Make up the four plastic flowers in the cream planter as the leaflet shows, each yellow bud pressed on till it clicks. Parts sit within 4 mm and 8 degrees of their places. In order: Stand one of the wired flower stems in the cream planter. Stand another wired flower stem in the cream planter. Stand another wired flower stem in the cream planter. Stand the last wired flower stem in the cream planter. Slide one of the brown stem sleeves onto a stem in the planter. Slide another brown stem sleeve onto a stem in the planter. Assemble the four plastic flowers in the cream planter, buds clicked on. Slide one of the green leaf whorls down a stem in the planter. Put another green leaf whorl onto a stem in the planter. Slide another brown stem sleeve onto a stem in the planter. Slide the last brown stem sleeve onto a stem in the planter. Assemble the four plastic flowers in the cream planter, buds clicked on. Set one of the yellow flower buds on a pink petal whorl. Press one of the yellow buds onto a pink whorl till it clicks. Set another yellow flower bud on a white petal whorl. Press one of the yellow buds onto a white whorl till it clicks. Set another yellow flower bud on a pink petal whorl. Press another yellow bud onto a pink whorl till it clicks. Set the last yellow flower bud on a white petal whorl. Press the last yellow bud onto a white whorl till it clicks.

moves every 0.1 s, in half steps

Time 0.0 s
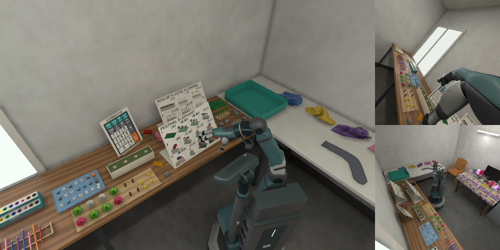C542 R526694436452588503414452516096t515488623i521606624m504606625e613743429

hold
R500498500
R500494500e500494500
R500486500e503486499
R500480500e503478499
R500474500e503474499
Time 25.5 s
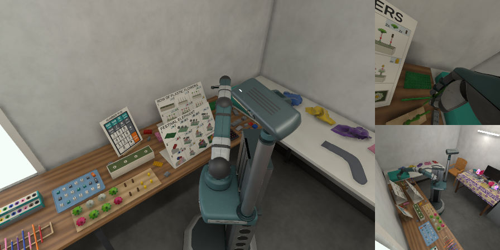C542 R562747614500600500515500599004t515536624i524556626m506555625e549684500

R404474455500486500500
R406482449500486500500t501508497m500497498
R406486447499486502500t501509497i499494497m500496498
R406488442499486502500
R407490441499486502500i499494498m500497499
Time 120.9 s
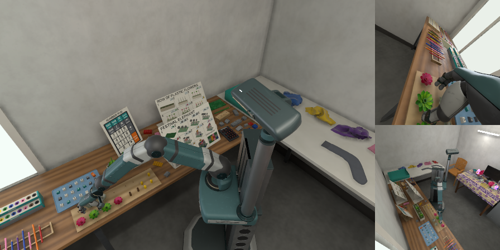C542 R367778404500600500400500491067t515506625i524588626m507587625e465672416

R499508497m500499500
R502516494500498500500
R501526496
R500532500
R500534500
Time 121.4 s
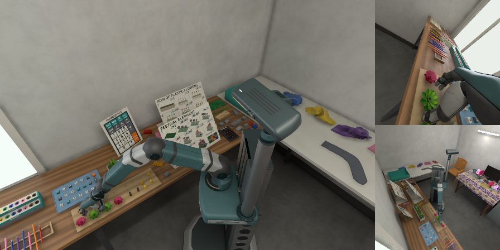C542 R367784403500600500400500490066t515506625i524588626m507587625e463675416

R500530500
R500520500
R502512501
R502508501
R502506501
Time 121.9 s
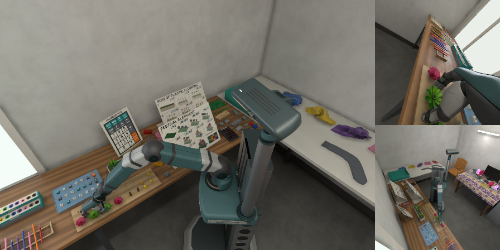C542 R367789403500600500400500490066t515506625i524588626m507587625e462678416

R504506501
R504506501
hold
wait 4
Rt500503500i500496500m500497500
R497500501t500504500
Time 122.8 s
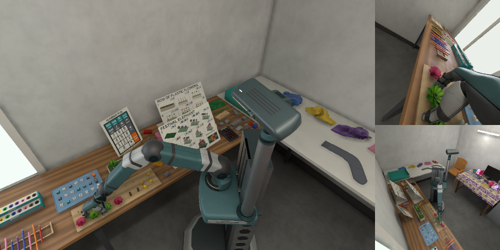C542 R367790403500600500400500490063t515507625i524586626m507585626e461678416

hold
Rt500500499i500501500
Rt500501500i500499500
Rm500499500
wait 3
R497500501m500499500
Rt500502500i500498500
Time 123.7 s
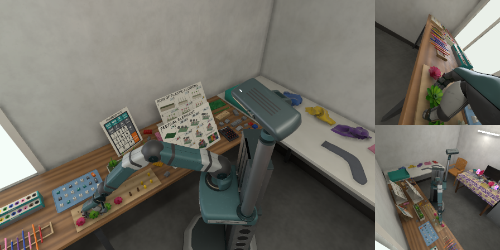C542 R367790403500600500400500490058t515510625i524583626m507583626e461679416

Rt500501500i500499500
Rm500499500
Rt500501500
hold
hold
R498500499m500499500
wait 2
Rt500501500
Ri500499500
R499498502
R499490502t500502500i500498500m500499500
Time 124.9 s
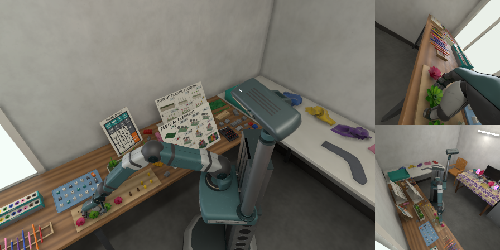C542 R367790403500600500400500490054t516512625i524582626m507581626e461679416

R500478500t500501500i500500499
R502460501m500498500
R503448509500502500500t500501500
R509440533500506500500i500500501
R517438556500510500500i500499501
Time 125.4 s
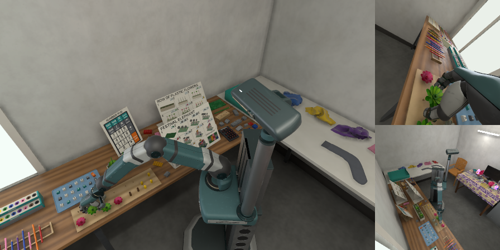C542 R367779406500600500400500492052t516513625i524582625m506579626e465672418

R525440573500512500500
R528446585501514498500
R530452589501514498500t500501500
R529454591500516500500
R529452591500516500500
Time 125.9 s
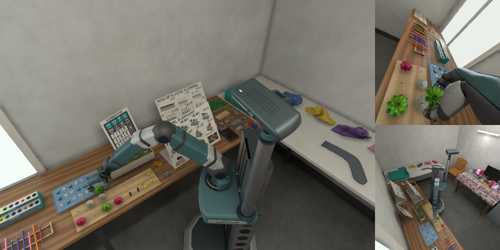C542 R375764428500600500400500506052t516513625i524581626m506579626e475659426

R529452591501516498500
R532452590501516498500
R532452590500516500500
R529452591500518500500
R529452591501518498500
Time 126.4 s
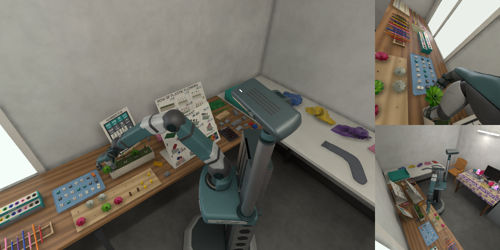C542 R384750452499600500402499522052t516513625i524581626m506579626e486651434

R529452591501516498500
R529452591501516498500
R531454592500518500500
R529458591500518500500
R528470583500514500500t500501500
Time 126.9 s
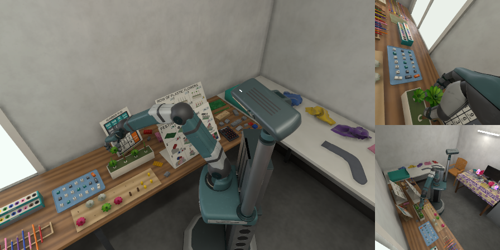C542 R392738476500600500407500537051t516514625i524581626m506579626e494647440

R523486569501512498500
R514506544500508500500
R505518521i500499500
R503516509
R502510504
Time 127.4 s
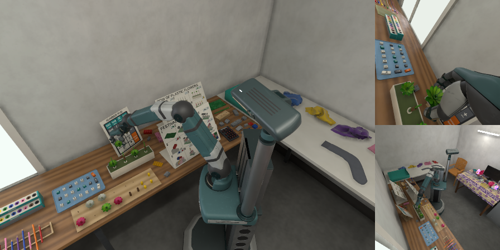C542 R395739486500600500410500543051t516514625i524581626m506579626e494647443

R502504501500500500500m500499500
hold
hold
hold
hold
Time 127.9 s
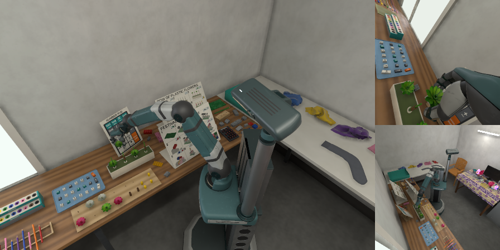C542 R395739487500600500410500543051t516514625i524581626m506578626e494648443

R499520497
R501542496
R499554497
R498554499
R500542500
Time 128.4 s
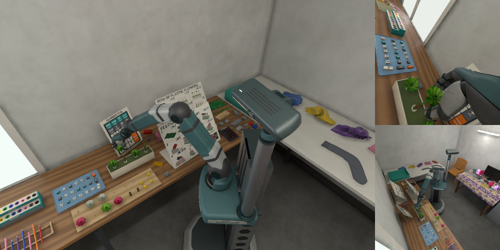C542 R395750486500600500410500543051t516514625i524581626m506578626e490650445

R500528500
R500522500
R500522500
R500526500
R500528500
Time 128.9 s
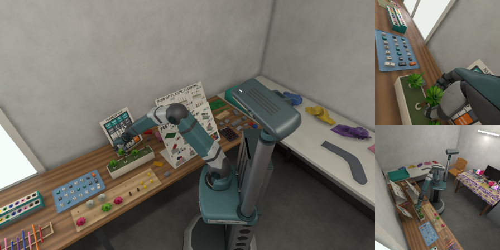C542 R395757486500600500410500543051t516514625i524581626m506578626e487653446

R500530500
R500530500
R500522500
R503514499
hold
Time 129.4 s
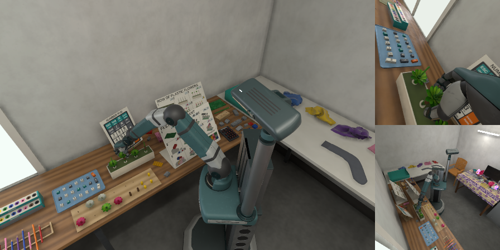C542 R395764486500600500410500543051t516514625i524581626m506578626e485656447

R500502500
hold
hold
Rm500501500
hold
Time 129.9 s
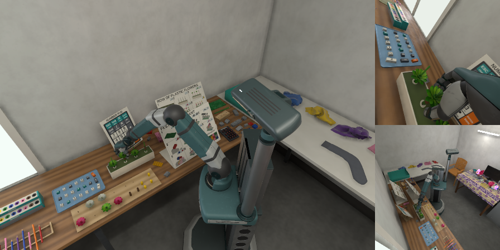C542 R395764486500600500410500543051t516514625i524581626m506578626e485656448

R500498500t500499500i500501500m500503500
Rt500495500i500504500m500506500
R500496500t500492500i500507500m500508500
hold
R500498500
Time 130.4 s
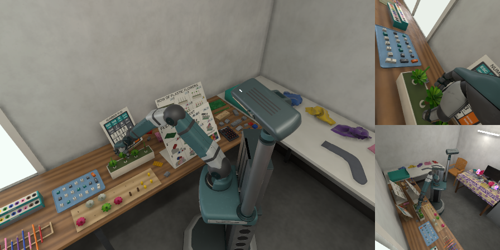C542 R395763486500600500410500543064t515508625i524586626m507586626e485655447

R500496500
R500484500
R500468500
R500448500
R497436493500498500500
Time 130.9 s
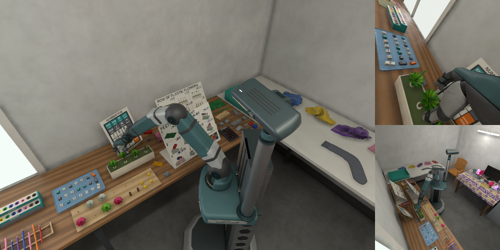C542 R395758486500600500410500543066t515506625i524587626m507587626e488653446

R492448458500492500500
R486468422500486500500
R481492401500482500500
R480512396500480500500
R477526396500480500500
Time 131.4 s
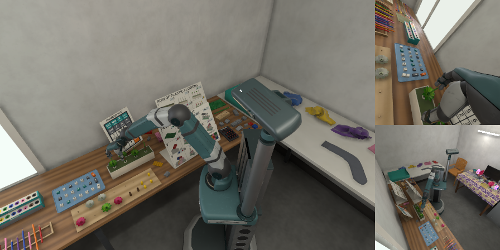C542 R392749469500600500405500533066t515506625i524587626m507587626e490649438

R476536398498480499500
R477540396498480499500
R477542396500480500500
R481540397499482502500
R481542397499482502500
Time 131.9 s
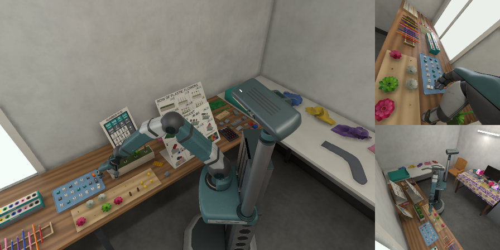C542 R385761439500600500401500513066t515506625i524587626m507587626e483653430

R483544398500482500500
R485546402500482500500
R489546414500486500500
R491544433499488502500
R494538459
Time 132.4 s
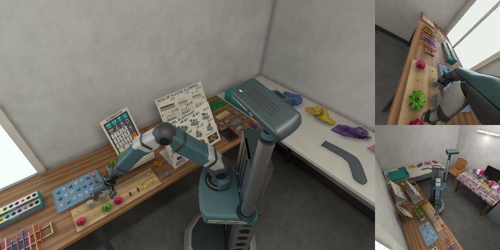C542 R381773416500600500400500497066t516506625i524587626m507587626e474660422

R498532482
R500520493
R499508497500500500500
R501504498
hold
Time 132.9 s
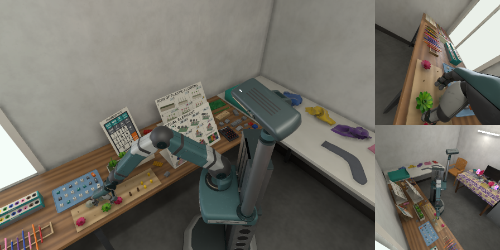C542 R381778413500600500400500496066t516506625i524587626m507587626e472663421

hold
hold
hold
R500508500i500501500m500499500
R499518497
R499528497500498500500
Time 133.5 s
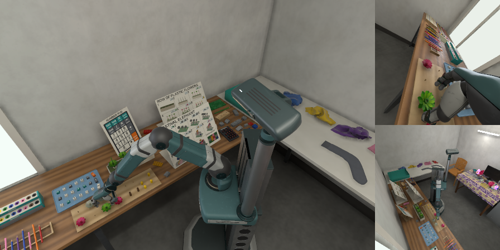C542 R381781413500600500400500496066t516506625i524588626m507587626e471664420

R501536498t500501500
R500538500500500500500
R500534500
R500524500
R500514500
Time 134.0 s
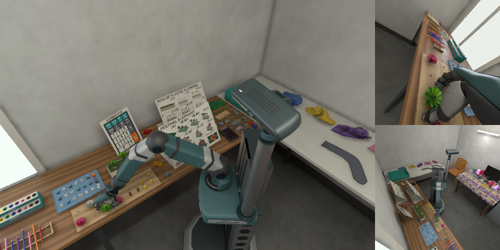C542 R381789413500600500400500496066t516507625i524588626m507587626e467669420

hold
hold
hold
Rt500504500i500497500m500495500
hold
Ri500497500m500495500
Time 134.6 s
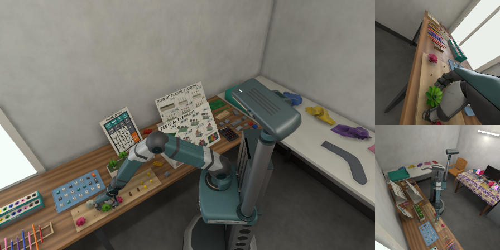C542 R381790413500600500400500496059t516510625i524586626m506582626e466670420

Rt499504500i500496500
hold
Ri500496500
Rt500500499i500501500m500499500
Ri500501500
Rt500501500i500499500
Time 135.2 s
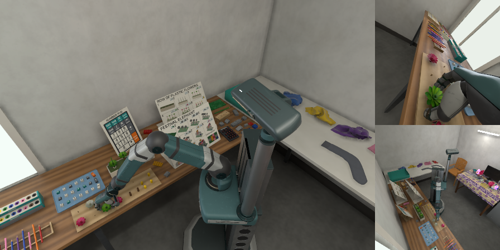C542 R381790413500600500400500496054t515512624i524583626m506580626e467670420

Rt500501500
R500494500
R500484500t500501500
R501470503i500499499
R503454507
